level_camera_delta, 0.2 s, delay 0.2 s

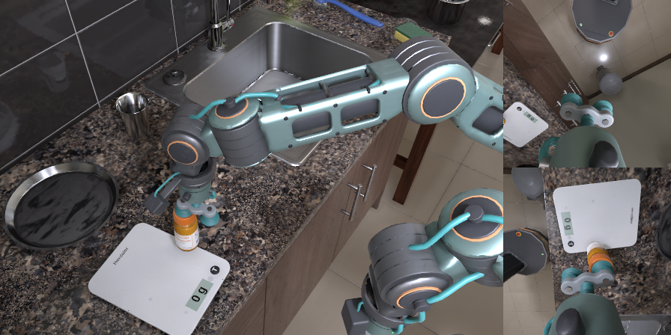R -92 641 466, -4 100 1, -95 -4 32, 0. L 160 600 235, 0 100 0, 15 0 -99, 40. Camera 1699, 0 75 67, 100 0 0

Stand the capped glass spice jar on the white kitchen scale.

R477511479500461497500 L500500500
